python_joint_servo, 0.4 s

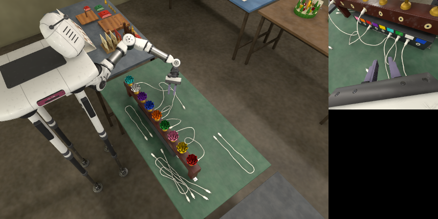R joints -25 106 115 86 25 70 104, 682 -230 947, -51 -45 -73, -65 76 -2, 28. Torso joints 680. Base. Camera 53 -1069 2248, 32 47 -82, 81 -58 -2
arm.servo_j([-0.441, 1.843, 2.014, 1.508, 0.434, 1.218, 1.819])
arm.gripper.move(0.028)
torso.move(0.680)
base.move(0.000, 0.000, 0.000)

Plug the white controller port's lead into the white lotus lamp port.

arm.servo_j([-0.429, 1.769, 2.043, 1.413, 0.420, 1.052, 1.688])
